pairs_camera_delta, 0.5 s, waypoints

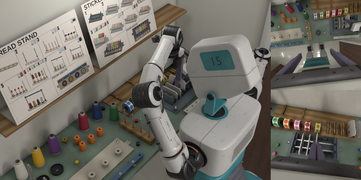R 223 -55 2024, -34 47 81, 64 -51 57, 3. L 141 -17 1589, 2 75 66, 64 -52 57, 128. Base. Camera 1382, -2 -75 -66

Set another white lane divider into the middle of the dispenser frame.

R: position x=+0 y=+13 z=+10 rotation rx=+0.4 ry=+0.0 rz=-0.4 grip=-3
